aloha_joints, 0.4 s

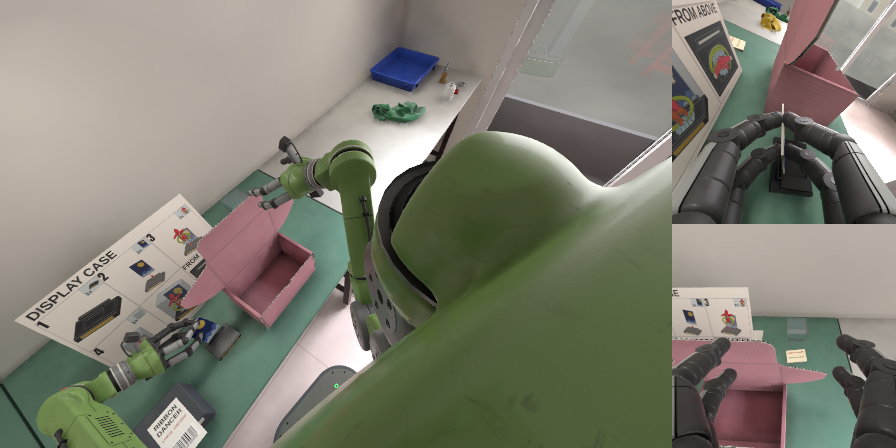R joints 32 -16 38 123 76 -119 106, 501 -290 366, 80 17 -57, 21 -98 0, 105, tips 18 -61 147, 18 60 147, -18 60 147, -18 -60 147. L joints 14 8 13 57 108 -122 49, 482 67 89, 1 -93 -37, -92 -15 36, 0, tips 18 4 147, 18 -8 147, -18 -6 146, -18 6 146. Torso joints 782. Base. Head -47 55. Camera 82 -54 838, 39 -43 -82, -74 -68 0
[0.251, 0.143, 0.230, 1.003, 1.878, -2.128, 0.861, 0.00, 0.018, 0.004, 0.147, 0.018, -0.008, 0.147, -0.018, -0.006, 0.146, -0.018, 0.006, 0.146, 0.557, -0.286, 0.667, 2.138, 1.319, -2.083, 1.858, 0.83, 0.018, -0.061, 0.147, 0.018, 0.060, 0.147, -0.018, 0.060, 0.147, -0.018, -0.060, 0.147, 0.782, 0.000, 0.000, 0.000, -0.829, 0.954]

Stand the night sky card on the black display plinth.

[0.250, 0.142, 0.214, 1.003, 1.855, -2.090, 0.803, 0.00, 0.018, -0.013, 0.137, 0.018, 0.018, 0.133, -0.018, 0.015, 0.134, -0.018, -0.015, 0.134, 0.556, -0.286, 0.667, 2.138, 1.318, -2.083, 1.858, 0.83, 0.018, -0.061, 0.147, 0.018, 0.060, 0.147, -0.018, 0.060, 0.147, -0.018, -0.061, 0.147, 0.782, 0.000, 0.000, 0.000, -0.829, 0.954]
